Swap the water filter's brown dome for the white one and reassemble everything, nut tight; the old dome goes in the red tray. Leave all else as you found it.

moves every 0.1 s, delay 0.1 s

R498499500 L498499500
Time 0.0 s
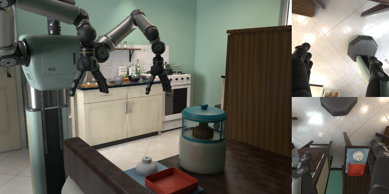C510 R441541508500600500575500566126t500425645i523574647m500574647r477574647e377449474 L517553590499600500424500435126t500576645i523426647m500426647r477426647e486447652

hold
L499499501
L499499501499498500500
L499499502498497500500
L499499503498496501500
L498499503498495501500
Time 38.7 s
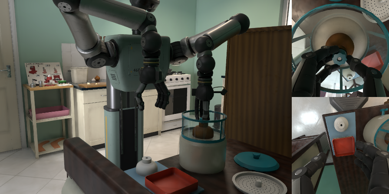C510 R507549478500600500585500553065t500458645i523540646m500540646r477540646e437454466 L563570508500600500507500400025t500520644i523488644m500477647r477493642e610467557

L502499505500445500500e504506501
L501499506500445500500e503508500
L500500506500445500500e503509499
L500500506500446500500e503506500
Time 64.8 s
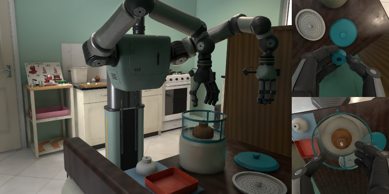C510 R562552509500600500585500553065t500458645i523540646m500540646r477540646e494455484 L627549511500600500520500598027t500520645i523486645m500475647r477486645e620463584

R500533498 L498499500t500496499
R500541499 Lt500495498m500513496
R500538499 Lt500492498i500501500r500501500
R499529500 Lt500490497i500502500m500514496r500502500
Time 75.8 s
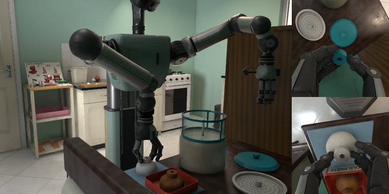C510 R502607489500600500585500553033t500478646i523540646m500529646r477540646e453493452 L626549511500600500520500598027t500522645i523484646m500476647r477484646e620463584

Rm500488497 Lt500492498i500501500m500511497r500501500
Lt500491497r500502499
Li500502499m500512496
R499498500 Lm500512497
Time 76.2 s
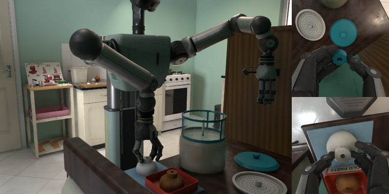C510 R502607489500600500585500553032t500480646i523540646m500530646r477540646e453493452 L626549511500600500520500598027t500521645i523485646m500476647r477485645e620463584

R499487500 Li500501500
R500474501
R503461502
R507452504
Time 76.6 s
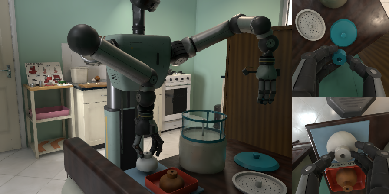C510 R502600489500600500585500553033t500480646i523540646m500530646r477540646e451490452 L626549511500600500520500598027t500521645i523486645m500476648r477486645e620463584

R513449505e502465508
R519451507e509466510
R522451508e512467512
R522452508e511469513 Lt500493498m500512497
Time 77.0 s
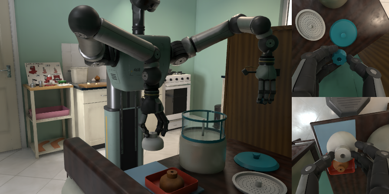C510 R509578491501600500584500554033t500480646i523540646m500530646r477540646e452475456 L626549511500600500520500598027t500521645i523486645m500476648r477486645e620463584

R522452507e510471514
R522452508e510473514
R523453508e511472516 Li500499500
R525456509e513466523
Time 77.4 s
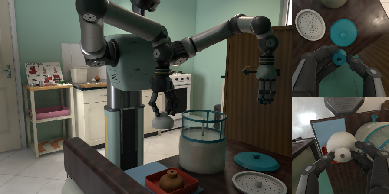C510 R519557495500600500585500553033t500480646i523540646m500530646r477540646e456462462 L626549511500600500520500598027t500521645i523486645m500476648r477486645e620463584

R531467510e522472524
R538479512e533485520
R545489514e541495518
R548494515e545500519
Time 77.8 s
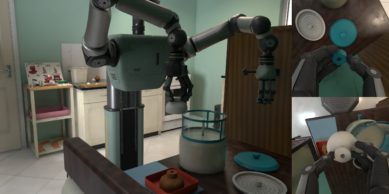C510 R535545499500600500585500553033t500480646i523540646m500530646r477540646e466450471 L626549511500600500520500598027t500521645i523485645m500476648r477486645e620463584

R548497515e545502522
R546498515e542503523
R537504513e535507519
R527511509
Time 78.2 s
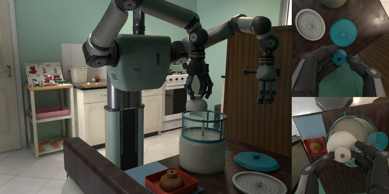C510 R556544506500600500585500553033t500480646i523540646m500530646r477540646e485450481 L627549511500600500520500598027t500521645i523485645m500476648r477486645e620463584

R515518504
R505520501
R499513501
R498503501
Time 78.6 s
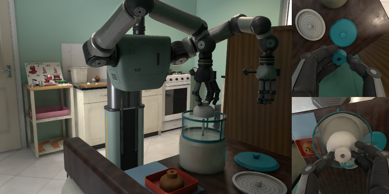C510 R562552507500600500585500553033t500480646i523540646m500530646r477540646e494455484 L627549511500600500520500598027t500521645i523485645m500476648r477486645e620463584

hold
hold
R499501500
R499505500
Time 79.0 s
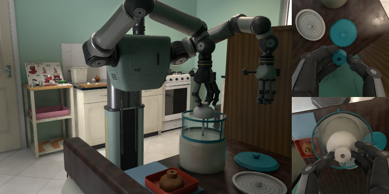C510 R562553508500600500584500553033t500480646i523540646m500530646r477540646e494456484 L626549511500600500520500598027t500521645i523485645m500476648r477486645e620463584

R498506500
R498505500
R498505500
R498505501
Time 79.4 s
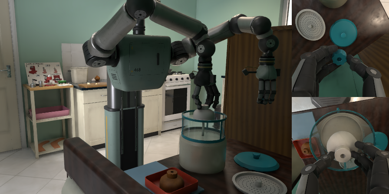C510 R562556507500600500584500553033t500480646i523540646m500530646r477540646e495458483 L627549511500600500520500598027t500521645i523485645m500476648r477486645e620463584

hold
R498500500
hold
Li500501500m500513496
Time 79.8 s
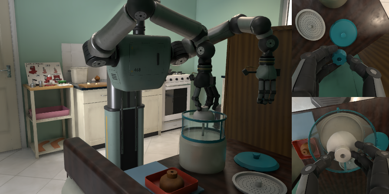C510 R562557508500600500584500553033t500480646i523540646m500530646r477540646e495459483 L627549511500600500520500598027t500521645i523485645m500476648r477486645e620463584

R499500501
R499508501
R499517500
R498525500e508513498
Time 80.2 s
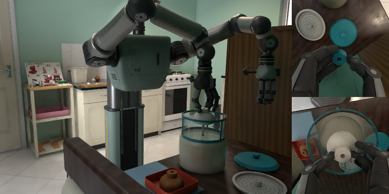C510 R562560508500600500585500553033t500480646i523540646m500530646r477540646e496460482 L626549511500600500520500598027t500521645i523486645m500476647r477486645e620463584

R499528500 Lt500493498m500512496
R498525501
R498519501
R499511500
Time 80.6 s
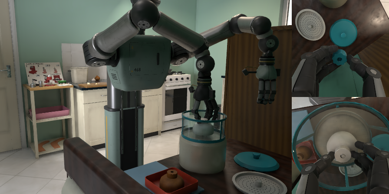C510 R562572508500600500585500553033t500480646i523540646m500530646r477540646e499466481 L627549511500600500520500598027t500521645i523486645m500476647r477486645e620463584

R499506500
R498502500
hold
hold
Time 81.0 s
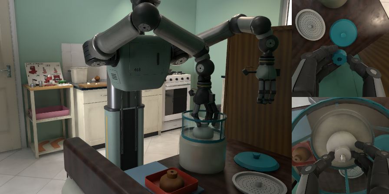C510 R562574508500600500584500553032t500480646i523540646m500530646r477540646e500469481 L627549511500600500520500598027t500521645i523486645m500476647r477486645e620463584

hold
Rt500490500m500508500
hold
Rm500509501
R499500501t500490499m500506500
Rt500491499m500502500
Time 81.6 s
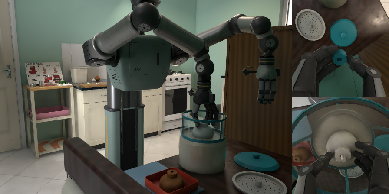C510 R562574507500600500585500553047t500472646i523540646m500537647r477540646e500469481 L627549511500600500520500598027t500521645i523486645m500476647r477486645e620463584

Rt500490499m500499500
hold
Rt500496499m500499500
hold
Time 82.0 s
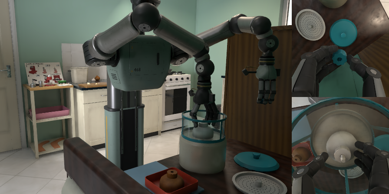C510 R562575508500600500585500553059t500462645i523540646m500538647r477540646e500469481 L627549511500600500520500598027t500521645i523486645m500476647r477486645e620463584

hold
R498488500
R498475500
R496464499e490478505
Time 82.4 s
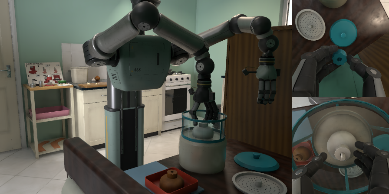C510 R562571507500600500585500553060t500460645i523540646m500538647r477540646e499468481 L627549511500600500520500598027t500521645i523486645m500476647r477486645e620463584

R492460498 L496499501
R483466494 L485499500
R472478487 L471501499e498496496
R460486480 L457502498
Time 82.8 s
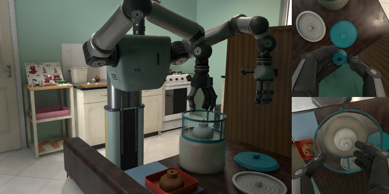C510 R557557505501600500584500554060t500460645i523540646m500538647r477540646e492458481 L623550511500600500520500598027t500521645i523486645m500476647r477486645e620463584

R452491477 L448502498
R449494476e453494480 L444503499e494497487
R449494476 L443504499e488488484
R450493476 L443504500e487487481
